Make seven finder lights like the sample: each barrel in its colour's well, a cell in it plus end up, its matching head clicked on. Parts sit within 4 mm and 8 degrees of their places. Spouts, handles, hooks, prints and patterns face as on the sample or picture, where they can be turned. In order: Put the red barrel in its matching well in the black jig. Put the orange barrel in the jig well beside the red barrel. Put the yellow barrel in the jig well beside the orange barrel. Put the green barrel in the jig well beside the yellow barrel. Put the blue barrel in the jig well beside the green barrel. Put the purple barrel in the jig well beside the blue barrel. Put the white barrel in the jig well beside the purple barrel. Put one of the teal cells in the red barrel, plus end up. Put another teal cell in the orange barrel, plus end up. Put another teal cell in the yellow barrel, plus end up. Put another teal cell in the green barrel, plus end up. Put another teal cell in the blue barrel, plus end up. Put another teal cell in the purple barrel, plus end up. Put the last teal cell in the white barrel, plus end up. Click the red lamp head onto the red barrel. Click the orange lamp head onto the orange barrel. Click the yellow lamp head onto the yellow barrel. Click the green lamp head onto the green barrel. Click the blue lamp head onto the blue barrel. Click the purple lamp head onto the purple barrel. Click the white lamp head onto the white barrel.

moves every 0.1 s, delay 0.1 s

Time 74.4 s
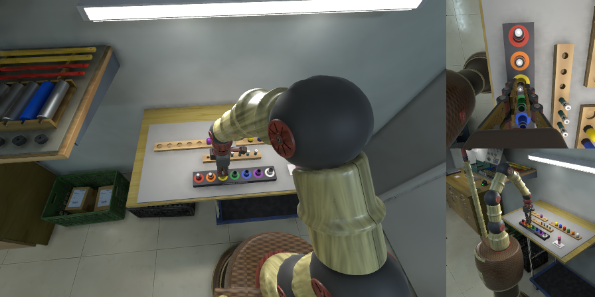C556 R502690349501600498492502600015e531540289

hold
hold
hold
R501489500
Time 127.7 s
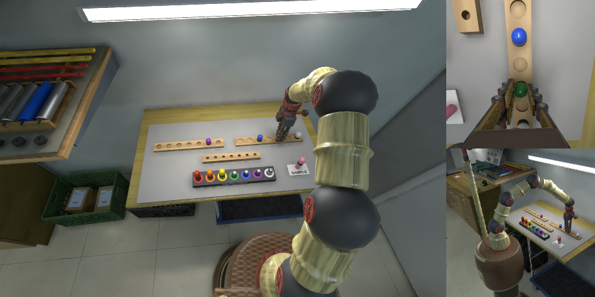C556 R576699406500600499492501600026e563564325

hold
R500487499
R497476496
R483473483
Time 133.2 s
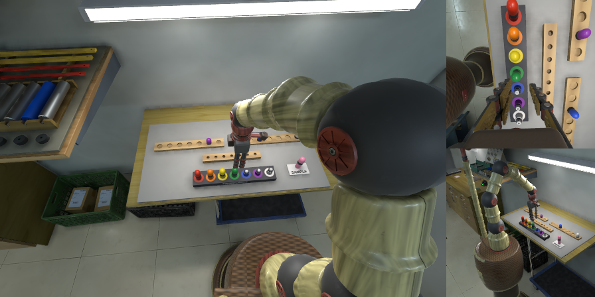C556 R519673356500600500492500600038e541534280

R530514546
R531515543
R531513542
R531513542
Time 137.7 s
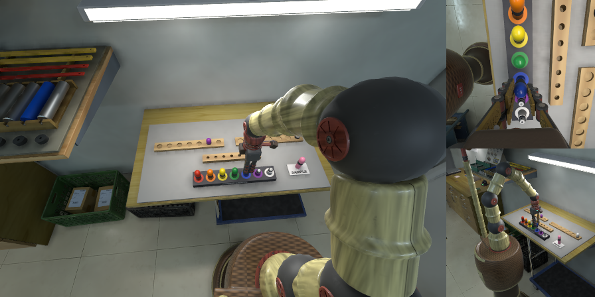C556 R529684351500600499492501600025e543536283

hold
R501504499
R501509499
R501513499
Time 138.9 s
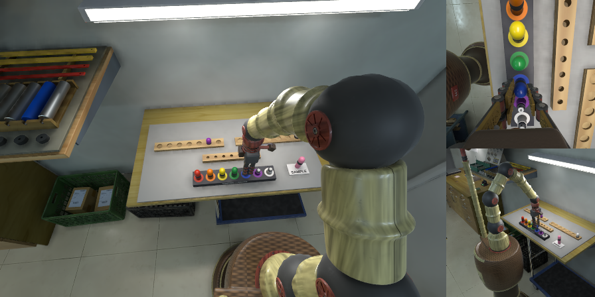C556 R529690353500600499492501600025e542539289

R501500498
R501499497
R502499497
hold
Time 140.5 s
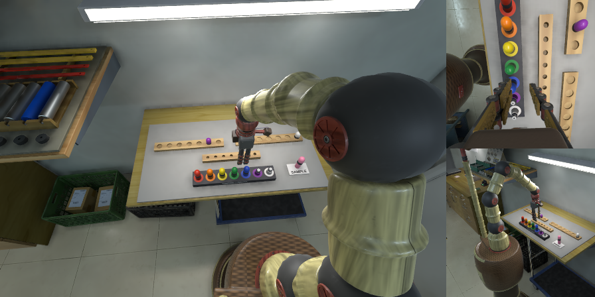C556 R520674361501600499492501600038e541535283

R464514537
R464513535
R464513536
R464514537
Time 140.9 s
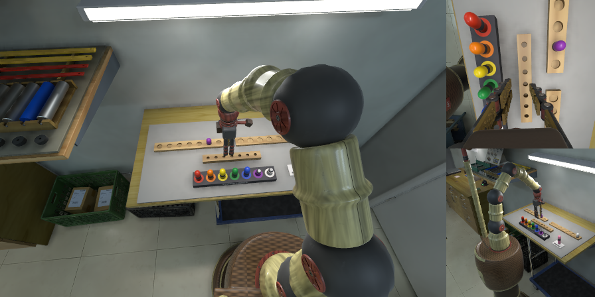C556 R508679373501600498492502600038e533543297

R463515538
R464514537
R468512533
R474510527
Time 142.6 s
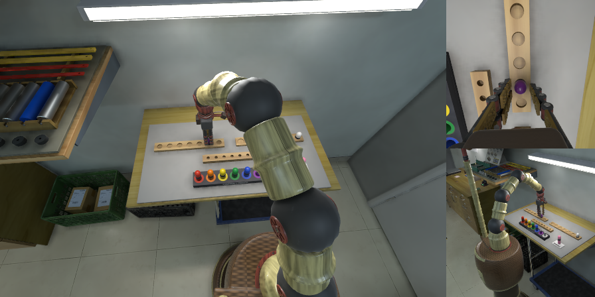C556 R484697398501600499492501600038e518565321

hold
R501498499
hold
hold
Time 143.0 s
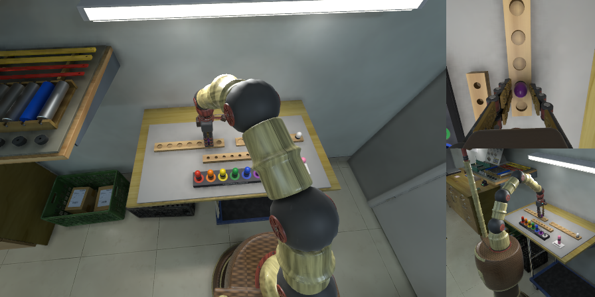C556 R484699398501600500492500600038e518566321

hold
hold
hold
R502487498
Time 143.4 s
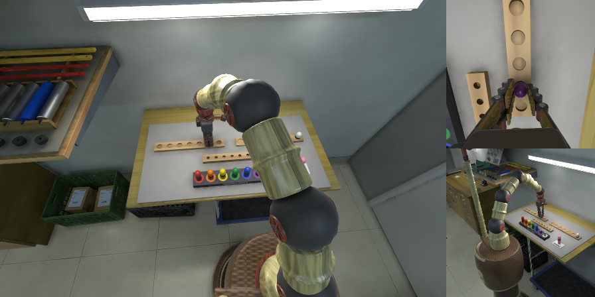C556 R484699398501600500492500600026e518566321

R505476496
R518469486
R532473475
R542479467
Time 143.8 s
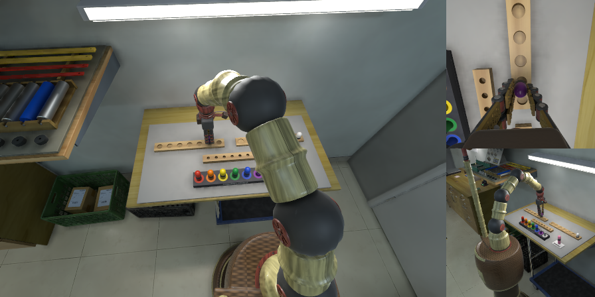C556 R487692396501600500492500600025e521560317

R545484465
R545488465
R544489466
R544489465
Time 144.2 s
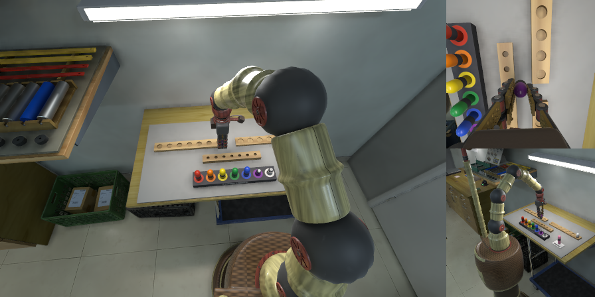C556 R503686383500600501492499600025e530549306

R545488464
R546488464
R545488465
R545489465
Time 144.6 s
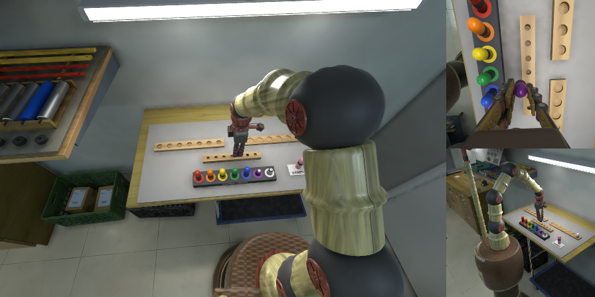C556 R521682370500600500492500600025e539541294

R544491466
R540497469
R533505475
R521511484
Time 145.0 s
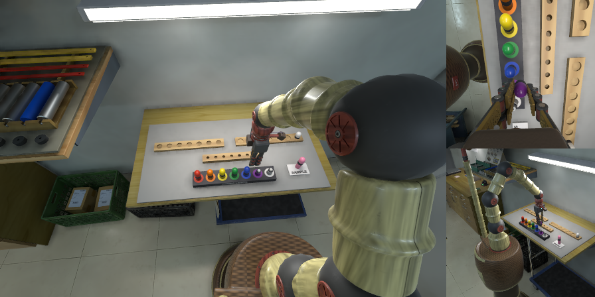C556 R538679357500600500492500600025e546536282

R510513493
R503508497
R501502499
hold
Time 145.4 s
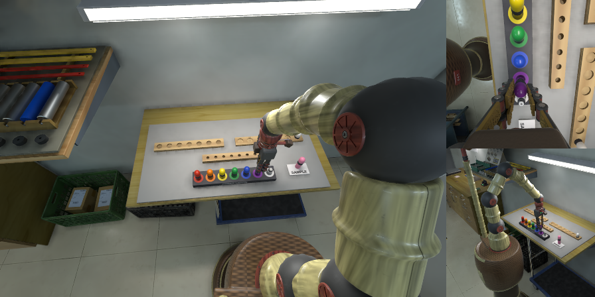C556 R543683353500600500492501600025e547536283

hold
hold
R501504499
R501510499
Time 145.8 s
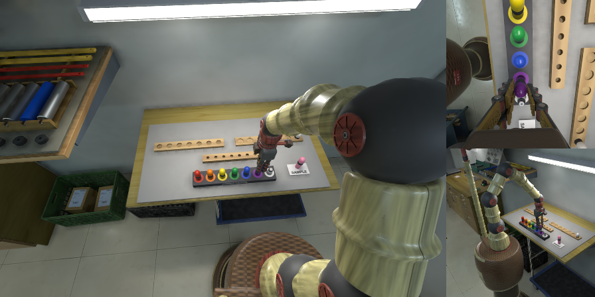C556 R543683352501600500492500600025e548536282

R501513499
R501513499
R501514499
R501515498
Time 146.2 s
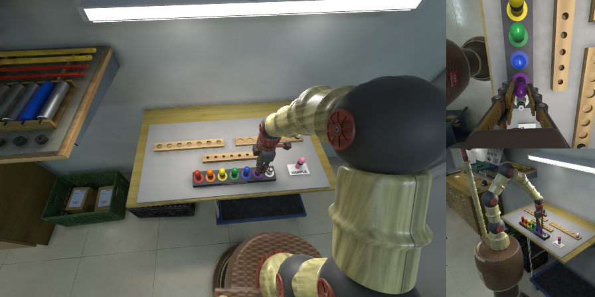C556 R543688353501600500492500600025e547538286

R501514498
hold
hold
R501505498500500501513
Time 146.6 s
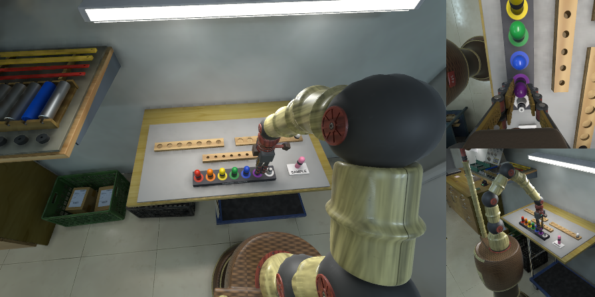C556 R543690354501600499492501600025e547539290

R501500498
R501499498
hold
R501499497
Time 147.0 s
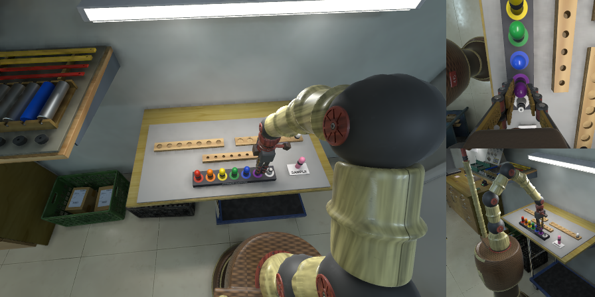C556 R543689353500600498492502600026e547539288

hold
hold
hold
hold
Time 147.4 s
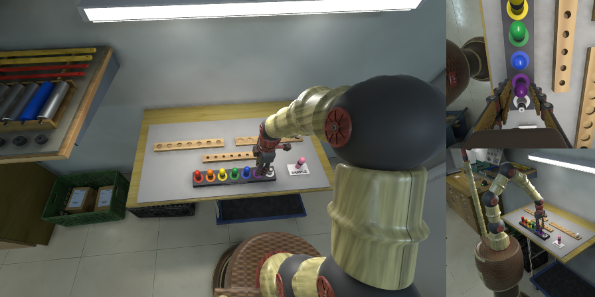C556 R543689352500600499492501600038e548539287

R501487499
R502473500
R505457503
R510453507
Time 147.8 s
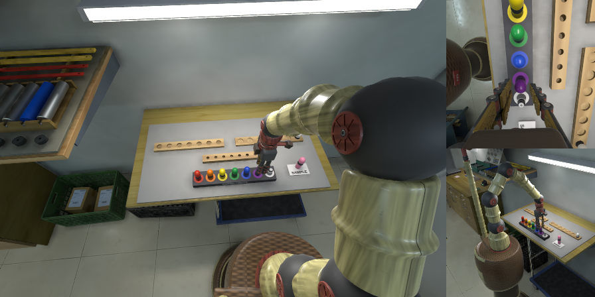C556 R543683352500600499492501600038e548537283

R522468520
R534491531
R542509538
R543513540
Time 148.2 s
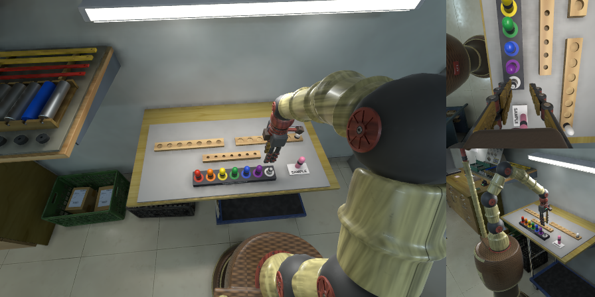C556 R553673363500600499492501600038e551534283

R543513538
R542511537
R542511537
R542512537
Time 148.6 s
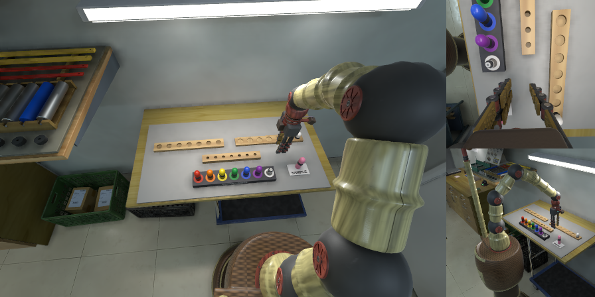C556 R569679377499600499492501600038e557541296

R542513538
R542513539
R542513538
R541512537
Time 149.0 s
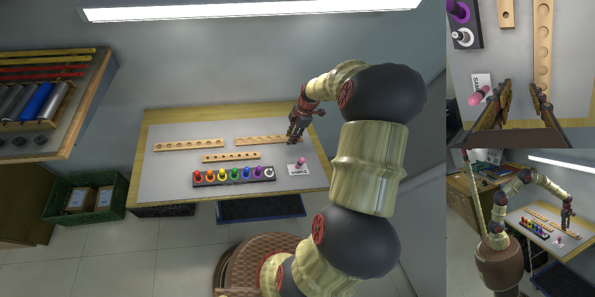C556 R586684393499600498492502600038e565550310

R537510533
R532509529
R523506521
R514504513
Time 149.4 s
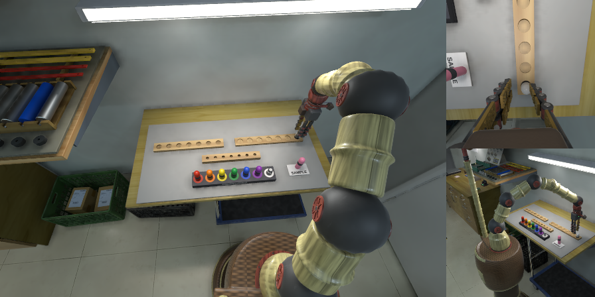C556 R600689406499600499492501600038e573561320

R506501506
hold
hold
R499498499
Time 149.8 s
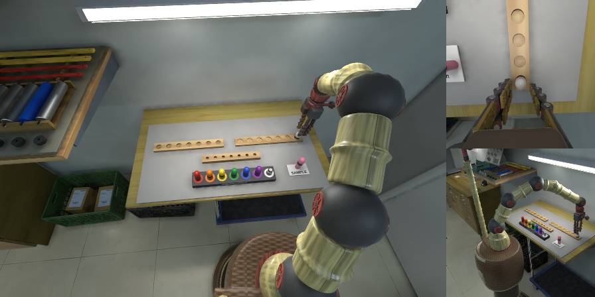C556 R602690408500600499492501600038e575564323

hold
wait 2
R498498499
hold
R498498499
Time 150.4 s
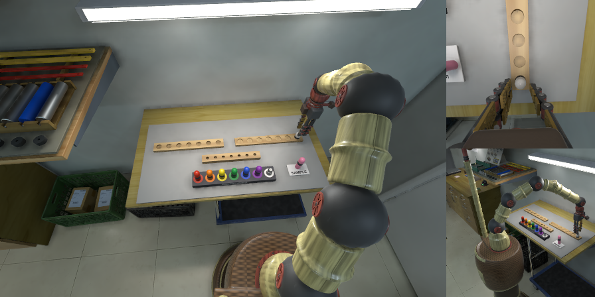C556 R602690408500600499492501600038e575564323

hold
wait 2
R500509499
R500518499
R499523498
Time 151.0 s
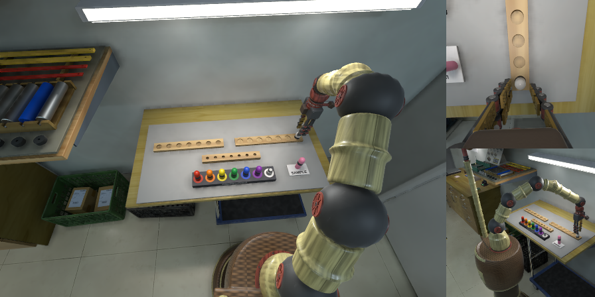C556 R602690409500600499492501600038e575565324

R499518499501500499462
R499511498
R499505498
R500500499500500500500
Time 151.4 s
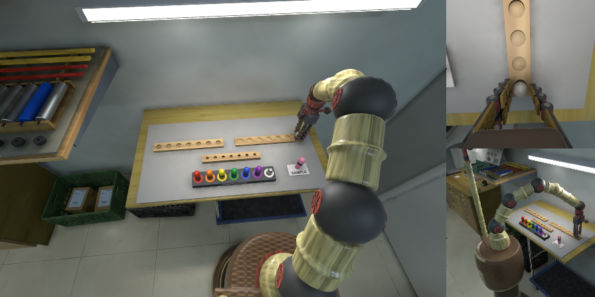C556 R602699408500600500492500600038e575568326

hold
hold
hold
hold
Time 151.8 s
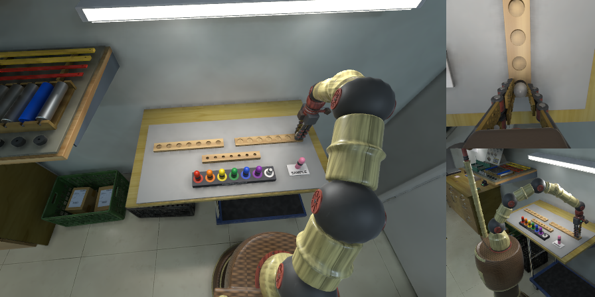C556 R602700408500600499492501600026e576569327

hold
hold
R499486499
R496475496
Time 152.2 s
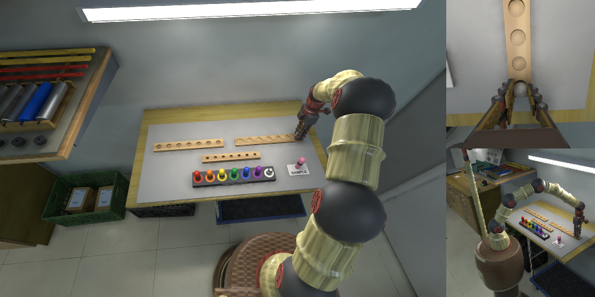C556 R602700408500600499492501600025e576569326

R485472481
R471481464
R462488454
R460489453
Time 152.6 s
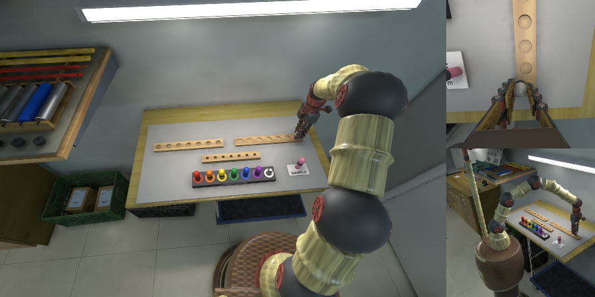C556 R597692401500600500492500600025e571560319

R461492454
R462492455
R463493454
R462492453
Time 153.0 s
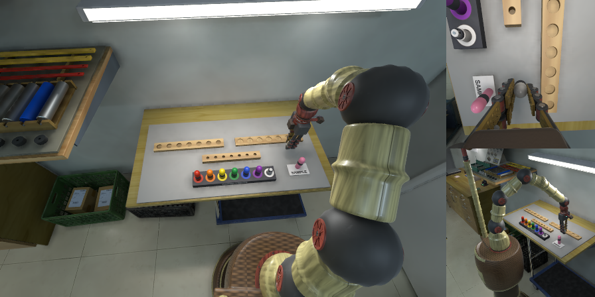C556 R581688384501600500492500600025e564549307

R462492453
R462492454
R466492459
R471493464
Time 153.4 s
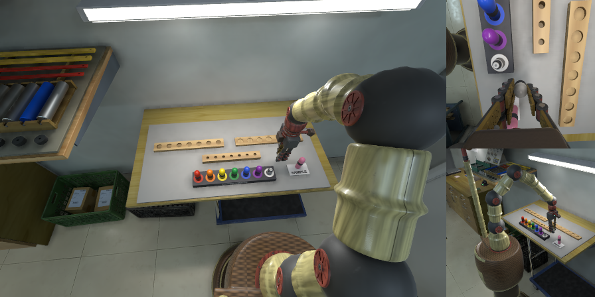C556 R566686366501600500492500600025e556541293

R479495474
R487496483
R494497492
R499498497
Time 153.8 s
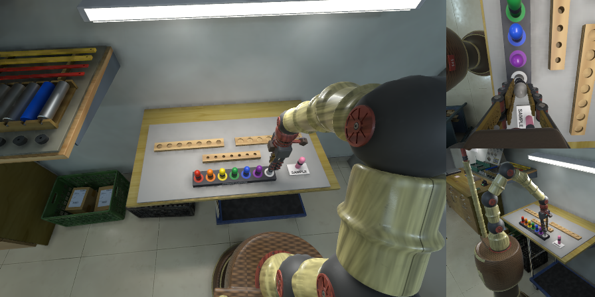C556 R557684355501600500492500600025e552537284

hold
hold
hold
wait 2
R502498499
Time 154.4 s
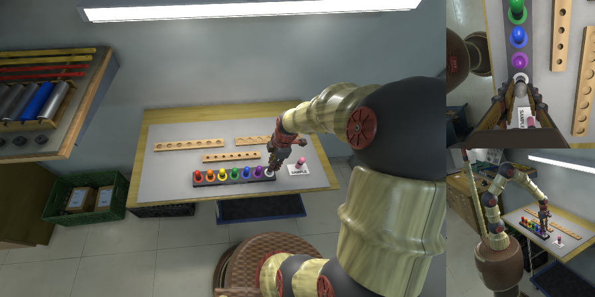C556 R556684354501600499492501600025e552537283

hold
hold
R501499499
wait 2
R501504499
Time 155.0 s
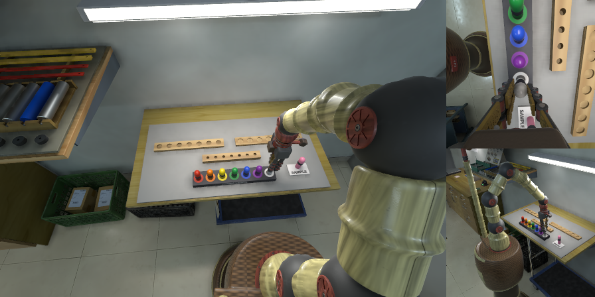C556 R557684354501600499492501600025e552537283

R501510499
R501514499
R501513499
R501514498
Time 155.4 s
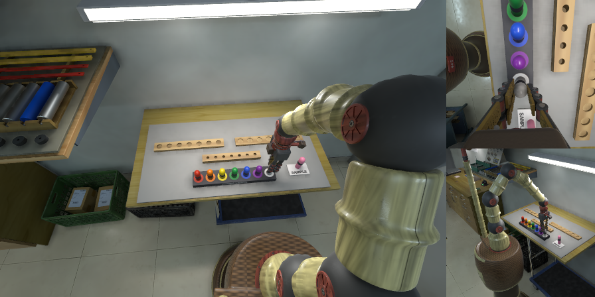C556 R557688354501600499492501600025e552538286

R501516497
R501515498
hold
hold
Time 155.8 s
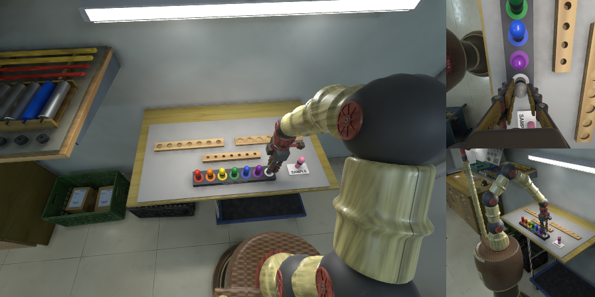C556 R557690355501600499492501600025e553540290

R501505498500500501513
R501500498
R500499497
R500499497
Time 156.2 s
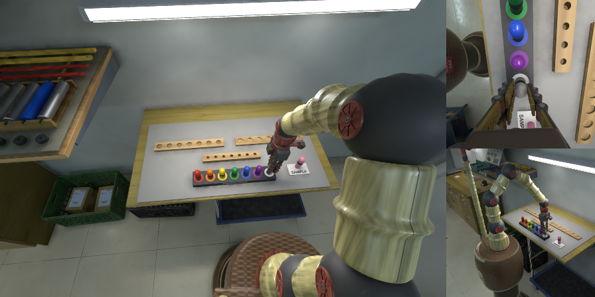C556 R557689355500600498492502600025e553540289

hold
hold
hold
hold
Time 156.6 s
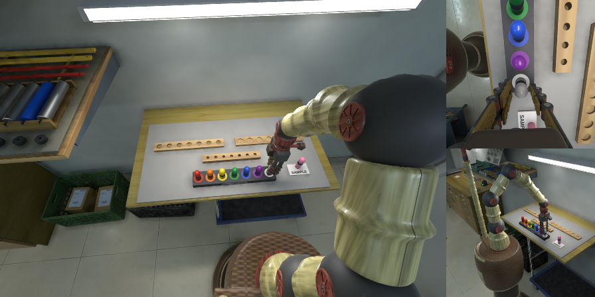C556 R557690354500600499492501600038e553539288

hold
R501489499
R501478499500500500532
R501464499
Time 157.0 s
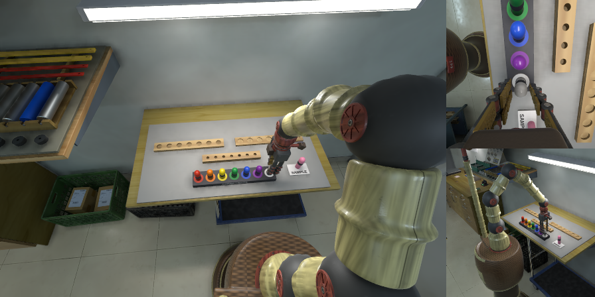C556 R557687354500600499492501600038e553539287

R501457498
R501456499
R501464499
R500475499
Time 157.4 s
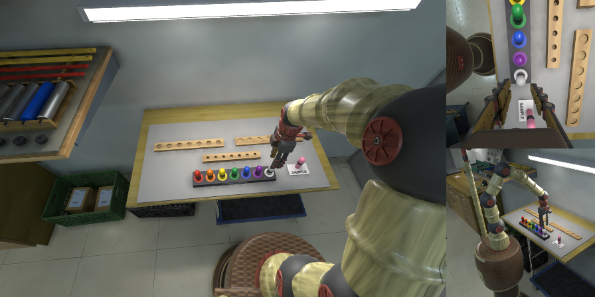C556 R557672354500600500492500600046e552533277

R500483500
R501491499
Re500496503
hold
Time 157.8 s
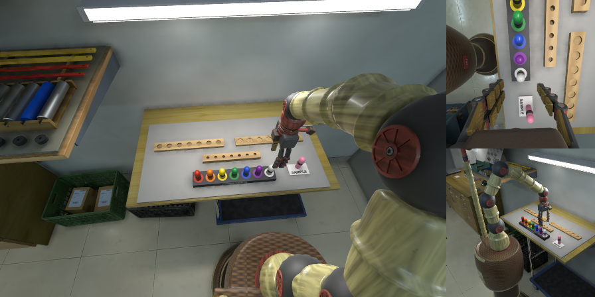C556 R557666354500600499492501600070e552531272

hold
hold
hold
hold
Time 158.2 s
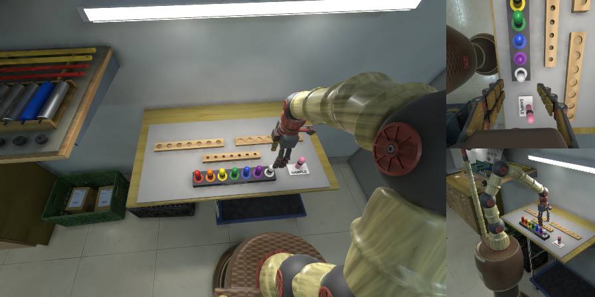C556 R557666354500600499492501600070e552531273

hold
hold
hold
hold
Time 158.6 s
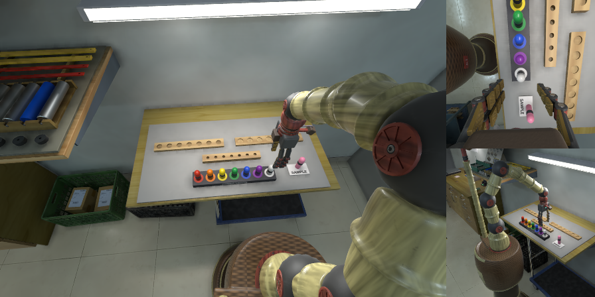C556 R557666354500600499492501600070e552531273

done
